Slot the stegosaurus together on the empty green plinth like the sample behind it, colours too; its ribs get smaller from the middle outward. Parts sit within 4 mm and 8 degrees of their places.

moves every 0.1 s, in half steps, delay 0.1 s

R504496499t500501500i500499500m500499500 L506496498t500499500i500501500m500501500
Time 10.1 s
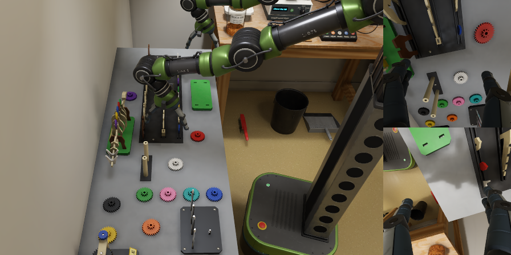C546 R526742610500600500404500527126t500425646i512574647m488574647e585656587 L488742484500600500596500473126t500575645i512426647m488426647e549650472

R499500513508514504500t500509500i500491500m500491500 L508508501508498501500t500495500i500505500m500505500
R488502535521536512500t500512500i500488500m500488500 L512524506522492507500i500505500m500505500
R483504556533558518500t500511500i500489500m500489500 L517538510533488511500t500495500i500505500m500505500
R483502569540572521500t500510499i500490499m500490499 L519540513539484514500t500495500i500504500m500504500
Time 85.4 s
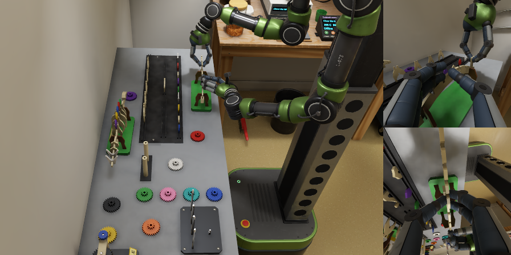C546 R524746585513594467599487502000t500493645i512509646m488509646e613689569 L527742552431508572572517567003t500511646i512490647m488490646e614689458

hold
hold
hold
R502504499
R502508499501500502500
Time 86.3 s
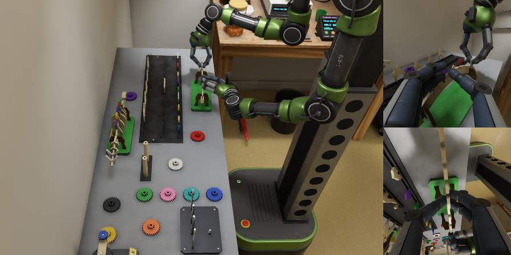C546 R524748585512594468599488502000t500493645i512509646m488509646e613689569 L527742552431508572572517567003t500511646i512490647m488490647e614689458

R502514499502500503500
R500514497
hold
hold
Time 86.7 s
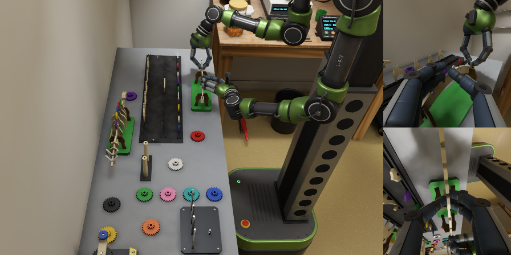C546 R524750585510594468599490502000t500493645i512509646m488509646e614689569 L527742552431508572572517567003t500511646i512490647m488490647e614689458

R502504499
hold
Rt500519490
hold
Rt500510495i500489495m500491496
R500502500t500501500i500499500m500499500
R500500500t500499500i500502500m500501500
Rt500498500i500503500m500503500
R499496498t500497500i500504500m500504500 Lm500501500
R499490498t500493500i500505500m500505500
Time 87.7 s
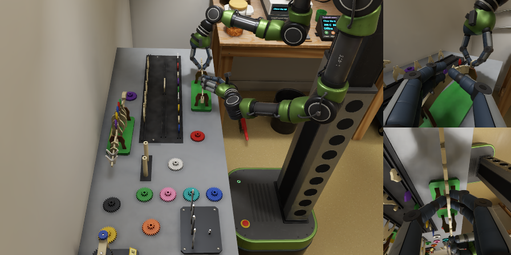C546 R524750585511594469599489502004t500490645i512512647m488512646e614689568 L527742552431508572572517567003t500511646i512490647m488490647e614690458

R500480500t500493500i500503500
R502472499t500495500m500501500
R500470500t500498500 L503510498
R500474500
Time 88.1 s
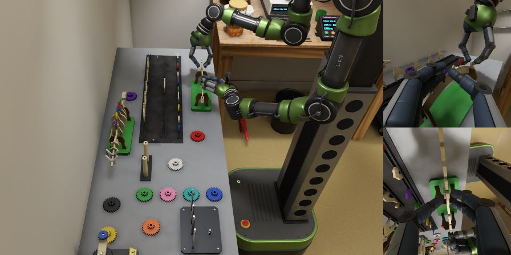C546 R524745585510594469599489502014t500484645i512515647m488515646e614689568 L527742552431508572572517567003t500511646i512490647m488491647e614690458

R499480498
hold
hold
R500498500
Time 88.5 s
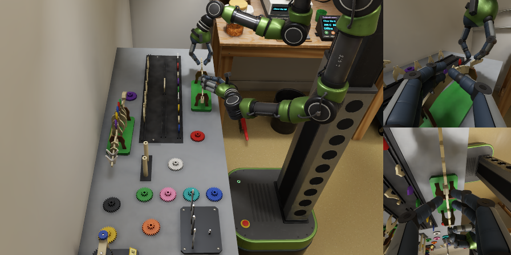C546 R524743585510594469599489502014t500484645i512515647m488515646e614689568 L527742552431508572572517567003t500511646i512490647m488491647e614690458

hold
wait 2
R495484493501474502500t500495500i500505500m500505501
R491468487503446500500t500491500i500509500m500509501 Lm500500499
R486466480506418501500 Lm500500499
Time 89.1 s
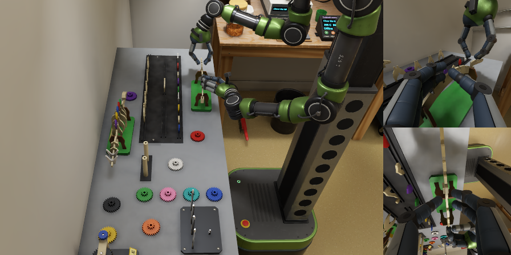C546 R523740584515595472598490519025t500478645i512520647m488520647e612689569 L527742552431508572572517567003t500511646i512490647m488490647e614690458

R484474477506402501500
R481486474506394501500 Lm500501500
R480490472504390502500
R482490471505390504500
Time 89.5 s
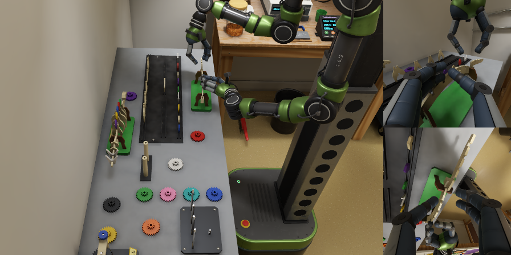C546 R520738580527596489570489571031t500475645i512524647m488524647e601690574 L527742552431508572572517567003t500511646i512490647m488490646e614690458

R485490472505390507500
R486490470507390513500
R486492470511392519500 Lm500500501
R487492472515394528500
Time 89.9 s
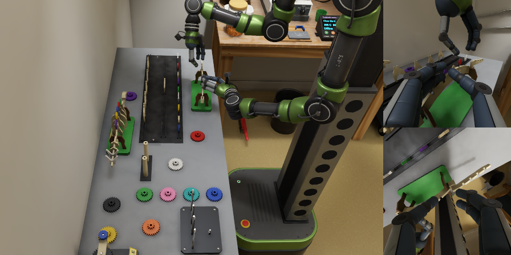C546 R518737577522597507523488597031t500475645i512524647m488524647e594689574 L527742552431508572572517567003t500511646i512490647m488491646e614689458

R489492471520396535500
R492492471522398538500
R493492473523400540500
R493494476526400536500
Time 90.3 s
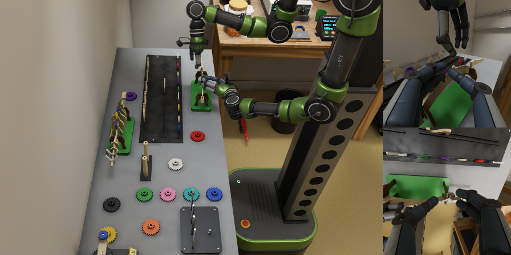C546 R516735572487596525464472589031t500475645i512524647m488524647e600690572 L527742552431508572572517567003t500511646i512490647m488490647e614690458

R492494479526398533500
R490494480529396526500
R490496480530394521500 Lm500501499
R490498480530394515500
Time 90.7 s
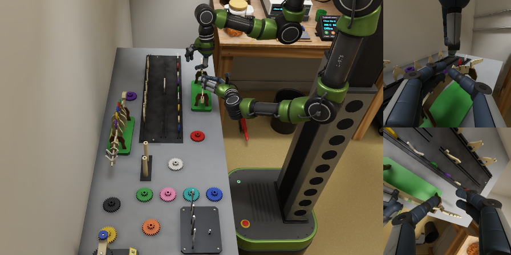C546 R514734569461589524430454555031t500475645i512524647m488524647e608690572 L527742552431508572572517567003t500511646i512490647m488490647e614690458

R490498480531394510500
R489502481531394502500
R489506481532394497500
R487512482533394488500
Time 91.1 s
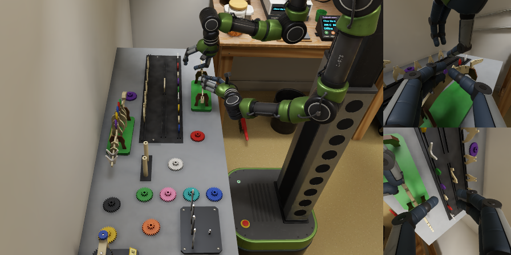C546 R511734566446584511416446497031t500475645i512524647m488524647e610690573 L527742552431508572572517567003t500511646i512490647m488490647e614690458

R487514482533394481500
R484516482531396475500
R483518480531398468500
R482520478529400462500
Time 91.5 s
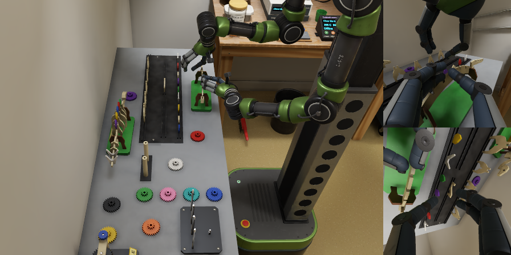C546 R509737563455589496429462440031t500475645i512524647m488524647e605690572 L527742552431508572572517567003t500511646i512490647m488490647e614690458

R481520477527400459500
R480522475524398461500
R480524475519396464500
R483524476515394472500
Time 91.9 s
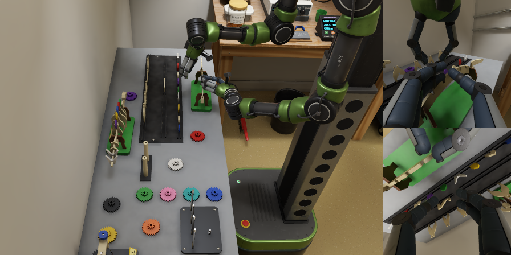C546 R506741559480598491470485406031t500475645i512524647m488524647e595689569 L527742552431508572572517567003t500511646i512490647m488491646e614689458

R484522477510392480500
R485522479507390485500
R484522477505388489500
R484522477503388493500
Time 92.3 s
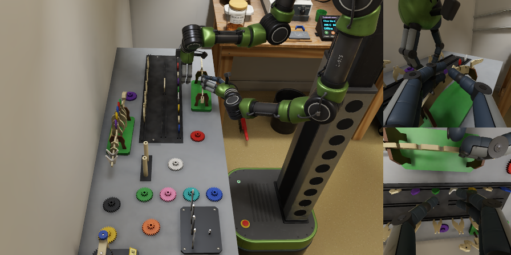C546 R503745555498599489530490405031t500475645i512524647m488524647e593689568 L527742552431508572572517567003t500511646i512490647m488491646e614690458

R485522479502388496500
R485520479502390499500
R485522476503390500500
R485524476506390501500
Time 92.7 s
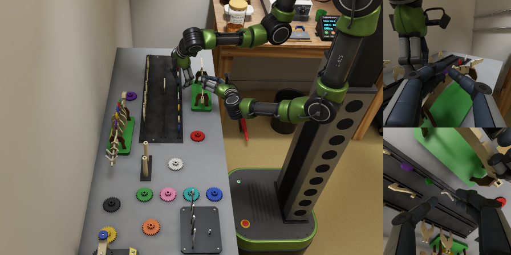C546 R501749550508599492585490448031t500475645i512524647m488524647e594689569 L527742552431508572572517567003t500511646i512490647m488491646e614690458

R485526476507392503500
R486532480507406503500
R490538485504428502500
R494530492501456502500
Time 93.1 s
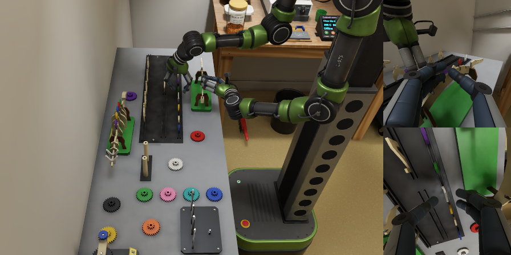C546 R499754547509600500599491493031t500475645i512524647m488524647e594689569 L527742552431508572572517567003t500511646i512490647m488491646e614690458

R498518497
hold
R500502500500498500500
hold
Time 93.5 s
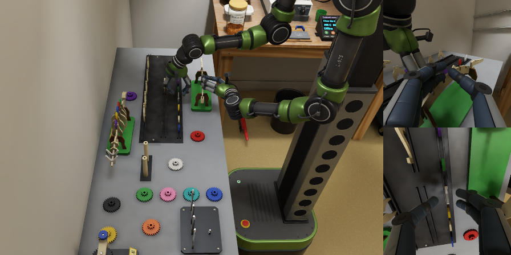C546 R498756547509600501600491502031t500475645i512524647m488524647e594689569 L527742552431508572572517567003t500511646i512490647m488491646e614690458

hold
R503498500 Lm500500501
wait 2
R502512499t500505500i500495500m500494500
R502526499
